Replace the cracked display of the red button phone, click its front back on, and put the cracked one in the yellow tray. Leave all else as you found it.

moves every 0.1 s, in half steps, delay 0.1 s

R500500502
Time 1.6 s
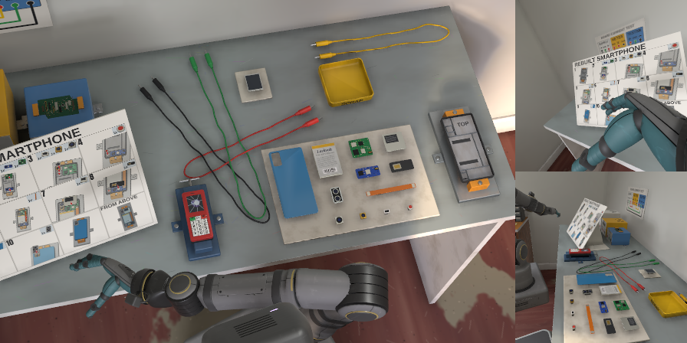C565 R442889373419548466464505593081t513490603i518589604m503590605e567848361

Rm500499500
Ri498500500m500484499
Ri496500500m500463488
Ri496500500m501452468
Ri497500500m502463463
Rm501483472
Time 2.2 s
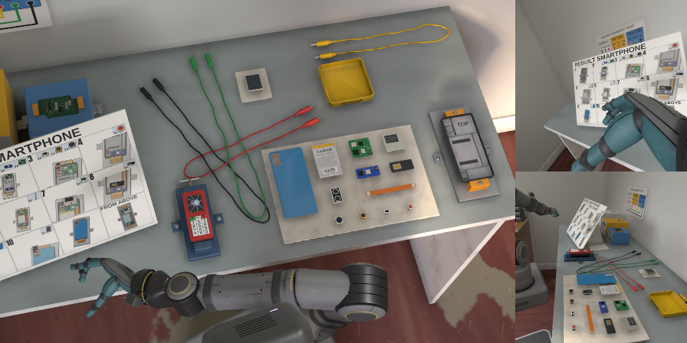C565 R442890373419548466464505593069t513490603i515589604m504553594e566848361

Rm501496487
Rm500498494
Rm500500496
R505500505500504500500t500506501i500495501m500500497
R512502509498510498500t500509500i499490498
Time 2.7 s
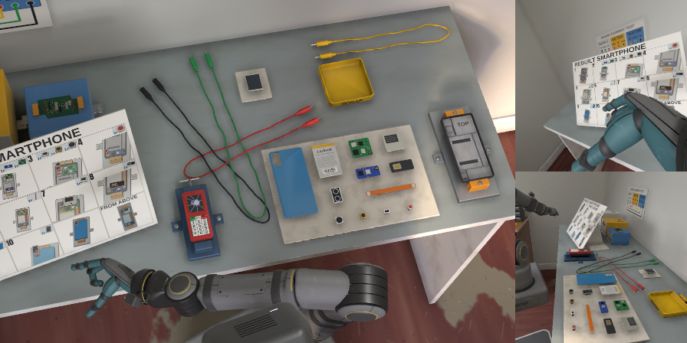C565 R442890373419548466464505593060t513489603i513589604m505536564e566848361

R522504513498518498500t500512495i500488494
R531506519497526495500t500513489i500489490
R539506525499534494500t501517495i501489500m500500499
R545508529497540493500t500499499i500500498m501500500
R549510529498544491500t500499496i500500496m501500500
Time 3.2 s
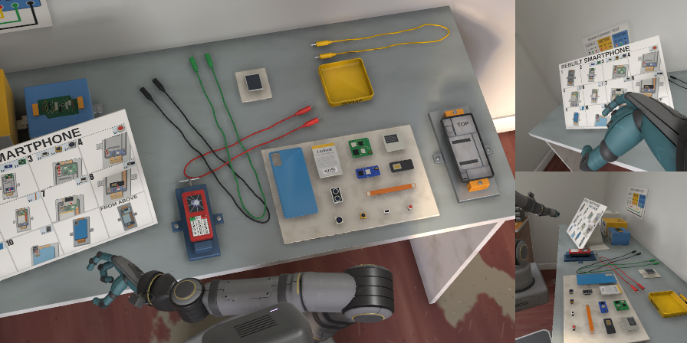C565 R447891377416549478478507597034t513508597i513572598m505537562e570850361

R550512532498546491500t500505498i500493498m500500499
R550512532498546491500t501522495i502479496m500500497
R550510534498546491500t500500498i500501499m499500500
R548510533496546491500t500504500i500495497m500500499
R548512533496546491500t500494498i500499496m500500502
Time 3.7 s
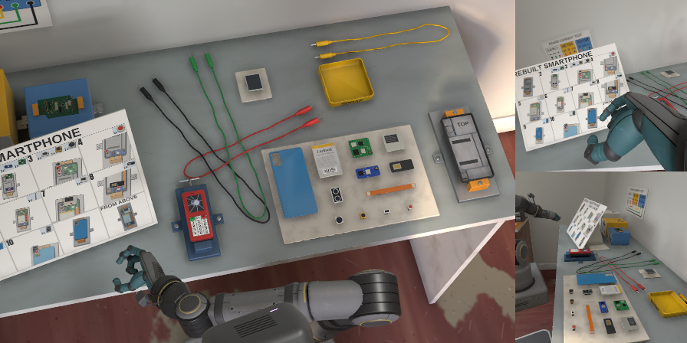C565 R458893384416554506512508599016t514519595i514559596m505537560e572851359

R548514533496546491500t500500496i500499496
R547514535498546491500t499494496i499508498
R547514537498546491500t499492499i499512501
R547514537496546491500i499509502
R546514539496546491500t500496501
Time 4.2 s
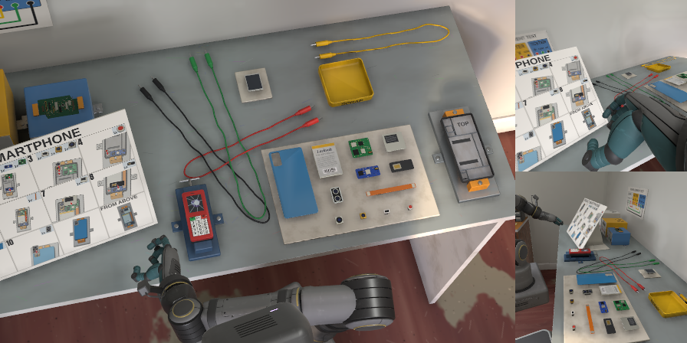C565 R469896393427560533547509588028t513511591i513567592m505537562e568849357

R545516539496546491500
R544516541496546491500
R544518541496546491500
R544518543496546491500
R543520547494544490500
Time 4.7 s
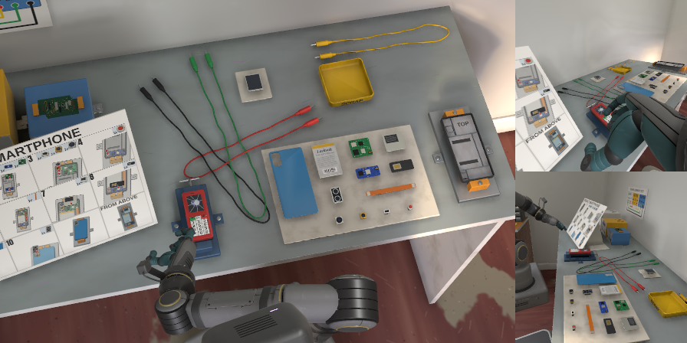C565 R480900402447566553575507566034t513507592i513571594m505537562e561847356

R542524550494544488500
R541526552492544488500
R539530556492542490500
R532532557492538490500
R525534555492530492500
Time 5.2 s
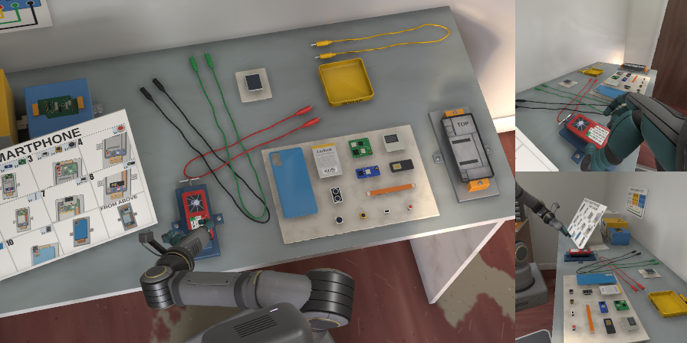C565 R489906413473572564593503537034t513507592i513571594m505537562e550844357

R513534550491520494500
R506524536493510496500
R501514521
hold
hold
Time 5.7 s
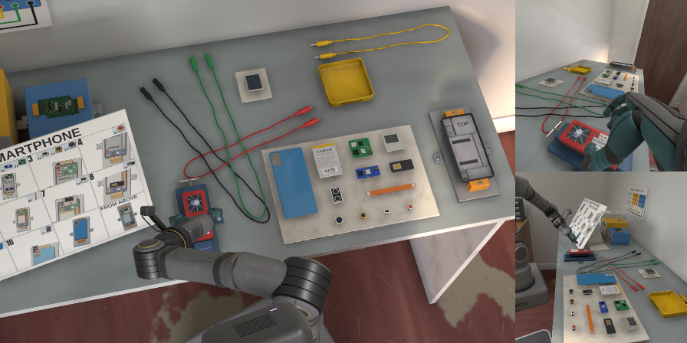C565 R493912422486577563597500523034t513507592i513571594m505537562e540844361

hold
R499506512
R499514524500502500500
R499528541
R499536551
R498542553500502500500
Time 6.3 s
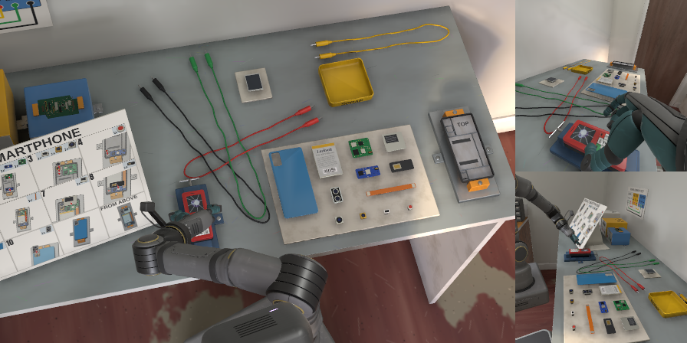C565 R492915426486577563598500522034t513507592i513571594m505537562e538844363

R497540549
R498538536
R500532529
R500524518500500502500
R500516510
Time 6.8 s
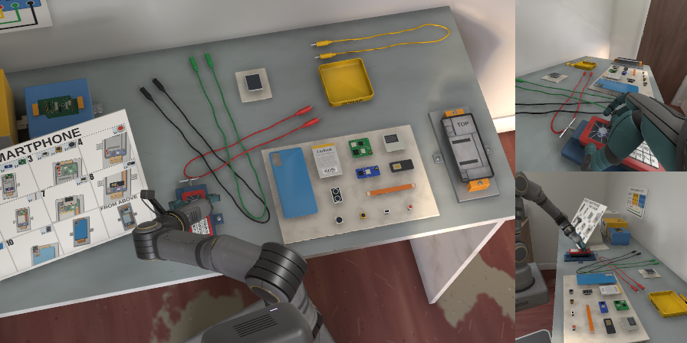C565 R492923436487577563598500521034t513507592i513571594m505537562e529845368

hold
hold
hold
R502500502t500502499i500497498
Rt500506498i500495498
hold
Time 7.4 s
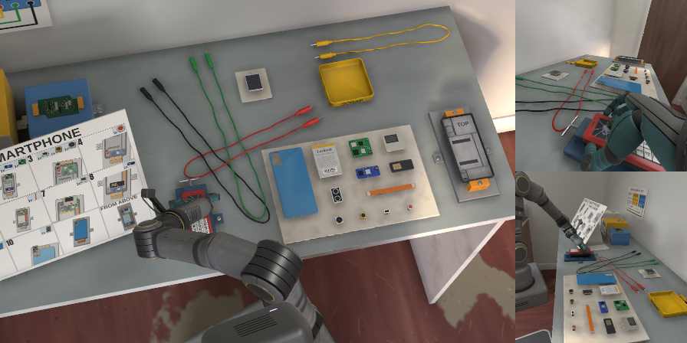C565 R492925437486577563598500521032t513508592i513570593m505536562e528845369

Ri500501500
Rt500505499i500497499
Rt501514497i502487496m500500498
Rt502522494i504478492m500500497
Rt502524492i504478491
Rt502525491i504477490m500500497
Rm500500497
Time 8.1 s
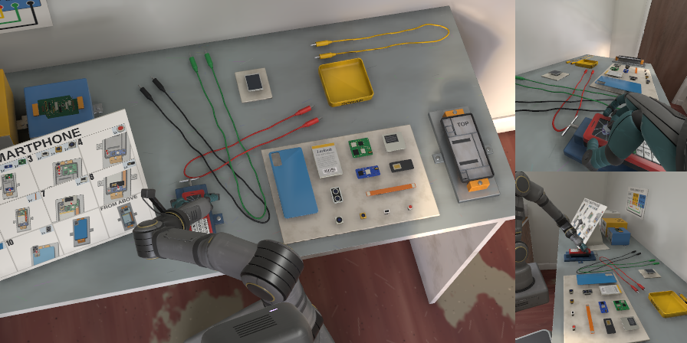C565 R492925437486577563598500521027t514513591i513568592m505537560e528845369

hold
Rm500500497
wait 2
R503498503m500500498
R503494503
R503490503
R503486503m500501498
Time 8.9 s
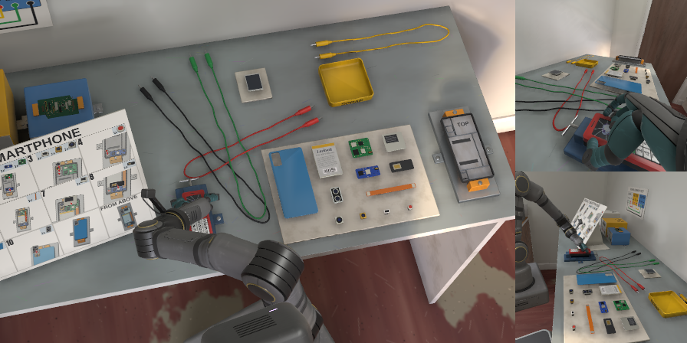C565 R491925437486577563598501521026t514514592i513568592m505537554e529845369

R502484502
R502488502
R500488502
R500488502
R500486502
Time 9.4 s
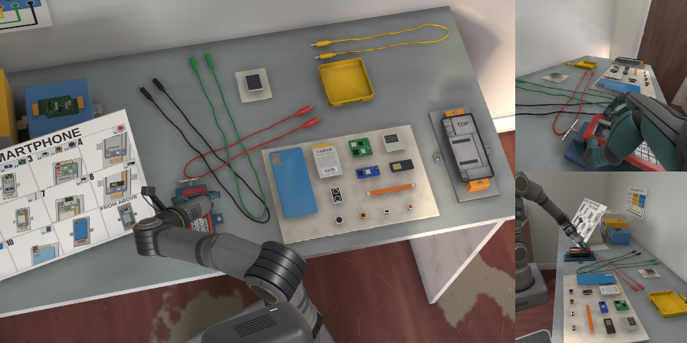C565 R492922437486577563598500521027t514514592i513569592m505538553e530845368

R500486502
hold
R502494500
hold
hold
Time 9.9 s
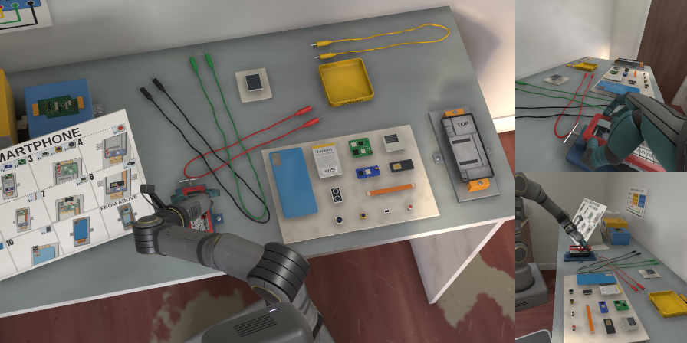C565 R492920437486577563598500521027t514514592i513569592m505538553e531845368

hold
hold
hold
R502500502
R501500504
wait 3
R497486497t501522490i503478491
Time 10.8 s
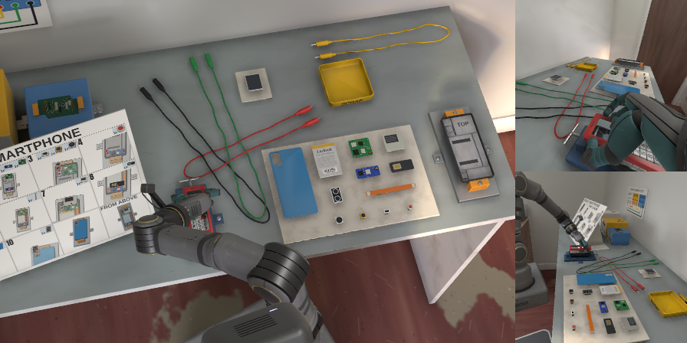C565 R492920437486577563598500521027t514514592i513569592m505538553e531845368

R490472491t501520492i503480493
R473462475t500518493i502482494
R454466459t499516493i502483494
R434478440500498498500t499515494i502484495
R422492429
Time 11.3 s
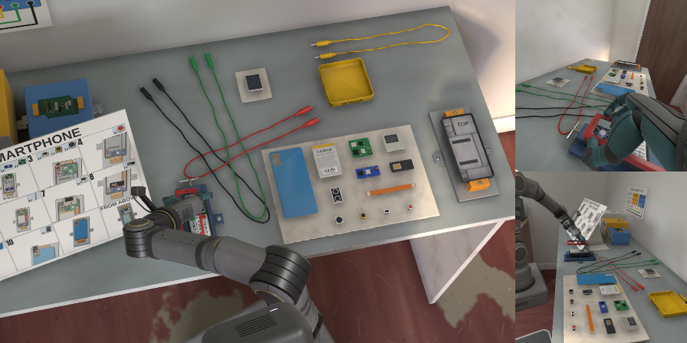C565 R486914432486577563598500521027t514514592i513569592m505538553e531845367

R422514429t499514495i502484495
R431536435500498500500i502485495
R447560451t500513495
R462572467
R479572483i502485496
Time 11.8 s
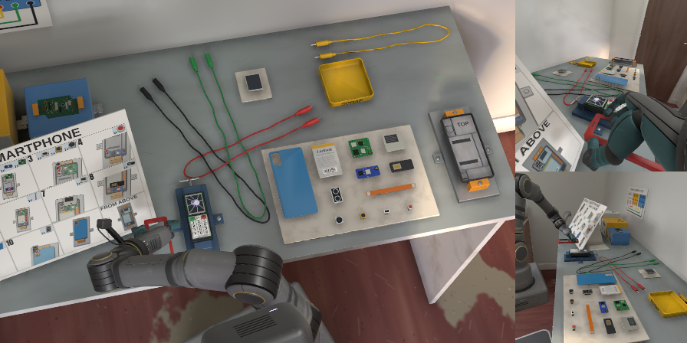C565 R471920417486576563598499522027t513514591i513569592m505538553e521847368

R488566489
R497554495
R498544500
R500530502
R502520502
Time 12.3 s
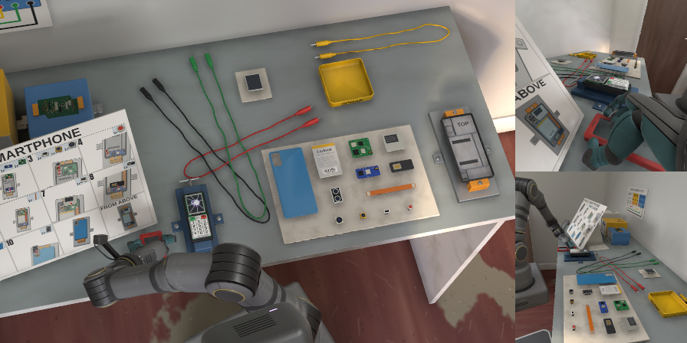C565 R469934415486576563598499522027t514514591i513569592m505538553e511852370

R502510500
hold
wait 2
Rt500506498i501492498
Rt499500500i500499500
R502498502t499499500i500501501
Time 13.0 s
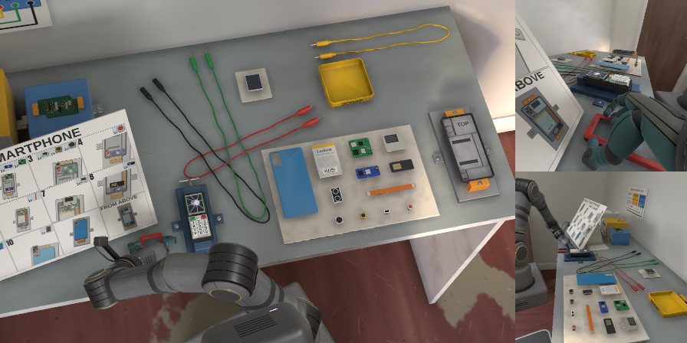C565 R469935415486576563598499522027t514514591i513569592m505538553e510852371

R502490502i500501502
R502476502i500501502
R503458503t501499500
R509440506t500497500i500499498m500499504
R516424512t500497500m500500505
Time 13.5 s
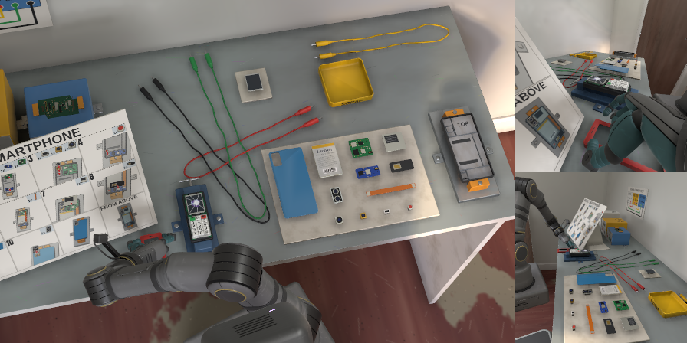C565 R469929416486577563597500522029t513512591i513570594m505538553e514850370

R530422523502500500500m500500506
R547432535506500501500t499498500m500500505
R566452546508502502500t500499500m500500504
R576474554508502502500m500499503
R577494556508502502500
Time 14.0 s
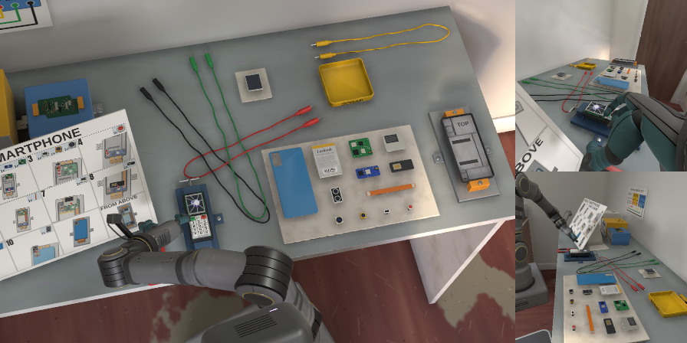C565 R478916422485574565598500522031t513510591i513569592m505537560e525846367

R572510551508502502500
R560522542m500500501
R546532533504502501500
R530536523
R518536512502500500500
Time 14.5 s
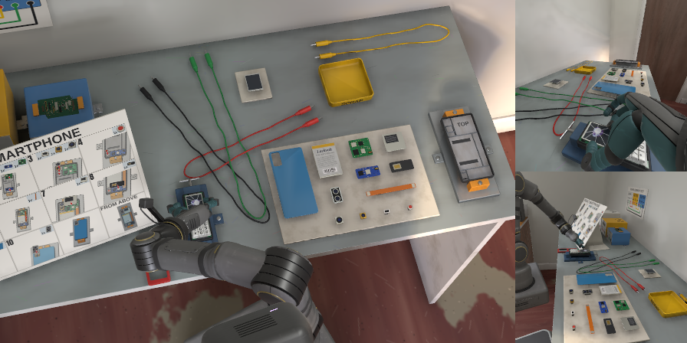C565 R492920432485571569598500521031t513510591i513569592m505536562e532844366

R507530506
R503524503
hold
hold
R500502500
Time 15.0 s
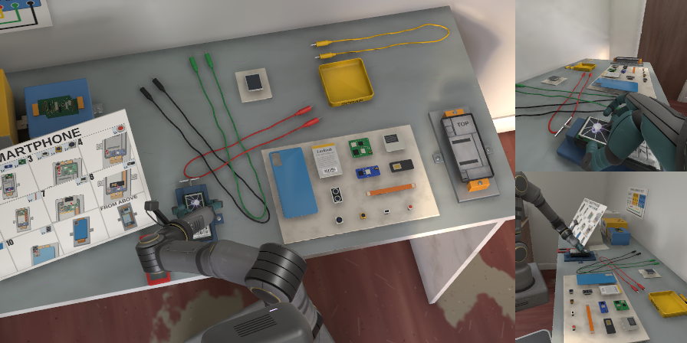C565 R493925433485571569598500521031t513510591i513569592m505537562e530845368

hold
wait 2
Rt500504499i500496500
hold
Ri500495500
Rt501505500i501495500
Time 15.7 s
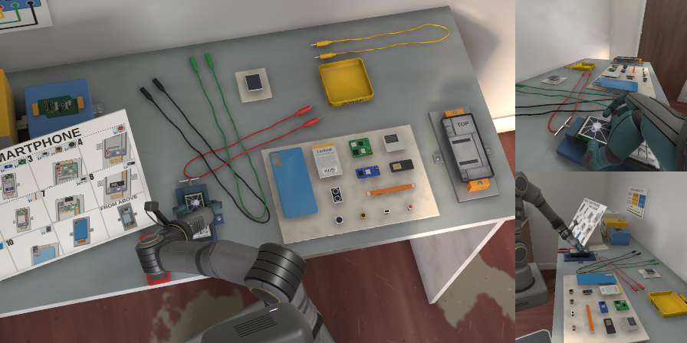C565 R493925433485571569598500521026t513513591i513566592m505537562e530845368

Ri501495500
Ri501495500
Ri500495500
Ri500499500
Rt499499499i500498499m500500499
Rt499501499m500500497
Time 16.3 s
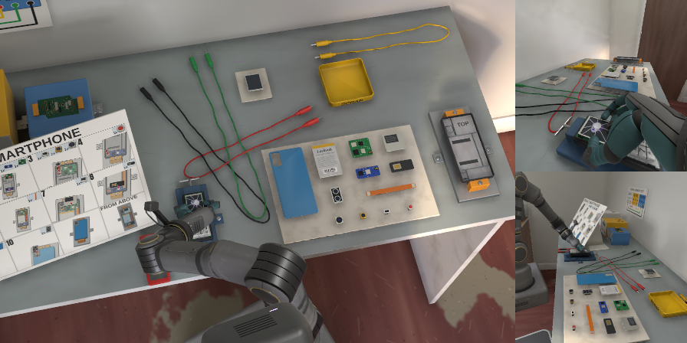C565 R493925433485571569598500521020t514516591i514560592m505537562e530845368

Rt500503499i501495499
Rm500500497
Ri500496499m500500497
Rt500502499
hold
hold
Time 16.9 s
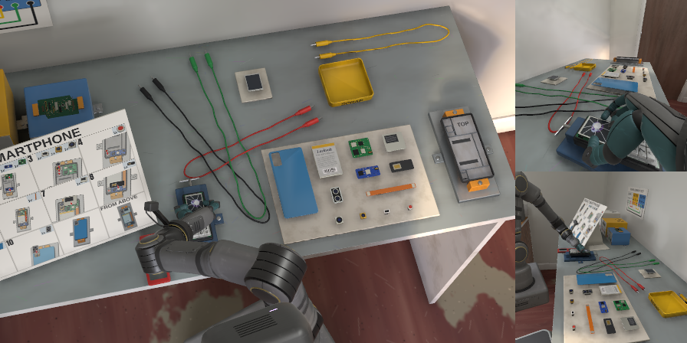C565 R493925433485571569598500521019t514516591i514560592m505537558e530845368

R500494502
R502486502
R503470505
R510458510500502500500
R526448522502504500500
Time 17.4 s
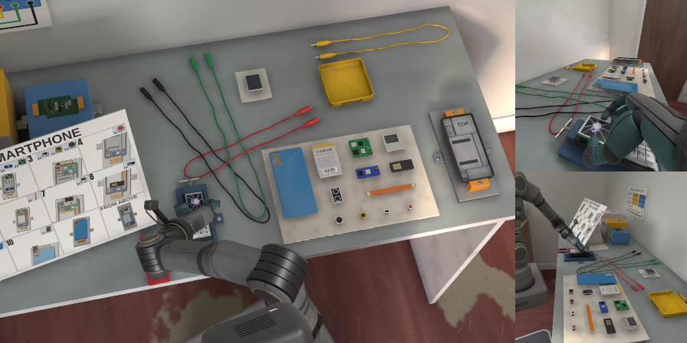C565 R493922433485571569598500521019t514516591i514560592m505537557e532844366

R545448537502508500500
R565454556502512500500
R581462570504514499500
R591472580504516499500
R598480584504516499500
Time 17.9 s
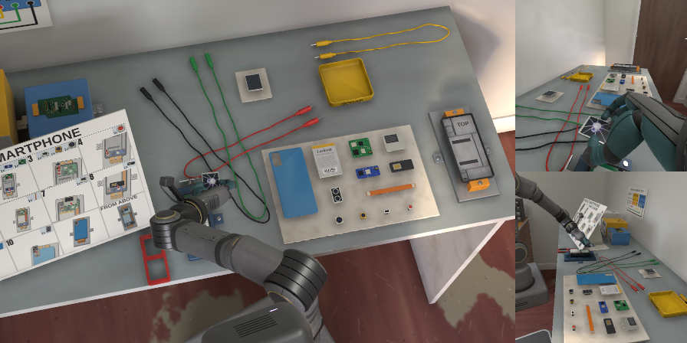C565 R503913442489570571599500515019t514516591i514560592m505537557e538844364

R600486584504516501500
R600490584504516501500t499502499i501495498
R599494586504516499500t499503499m500500499
R601496587504518499500i501494498m500501498
R601500587504518499500t499504498
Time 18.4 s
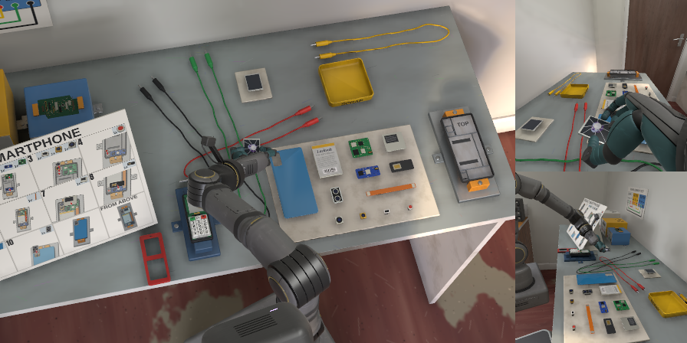C565 R525909461498568573600500502019t514516591i514560592m505537557e539844367

R601500587504518501500m500500498
R601504587502516500500m500500498
R599504586502516500500e469520565
R599508586502516498500
R597508588502516498500
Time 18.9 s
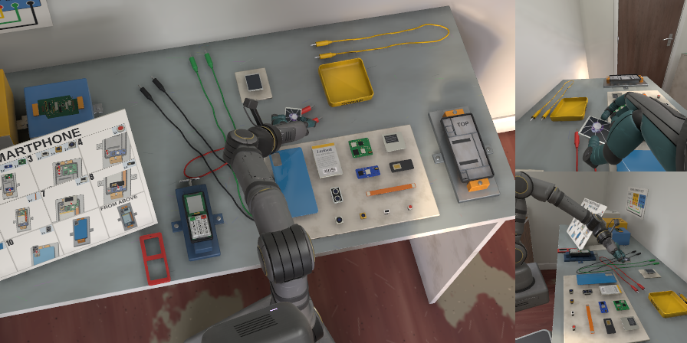C565 R548910481508567574599500489020t514517591i514560592m505537554e533846379

R599514588502516498500
R597520586502516500500
R587526577502516500500
R575530566502514500500
R553534549
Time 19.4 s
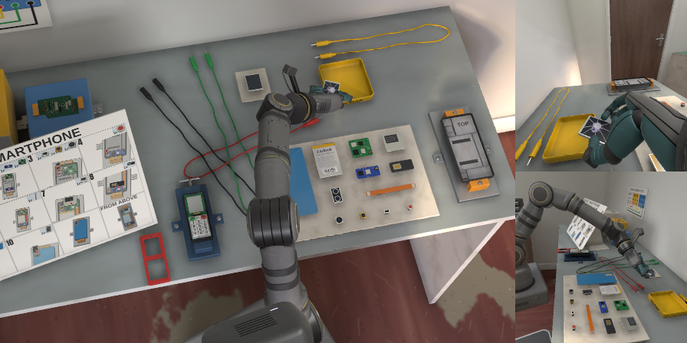C565 R570913500518566573597500476020t514517591i514560592m505537554e530855397

R534536532500504500500
R517526516500502500500t500503499
Rt500501499i501496499m500500501
Rt499501499m500500502
hold
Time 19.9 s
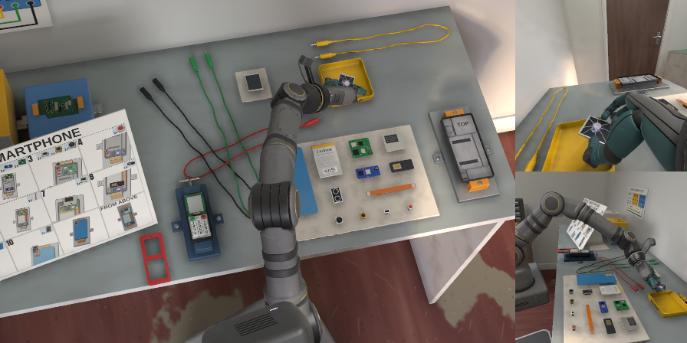C565 R578919507521566572596500472020t514516591i514560592m505537554e531862406

Rm500500502
hold
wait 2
R498500500
hold
hold
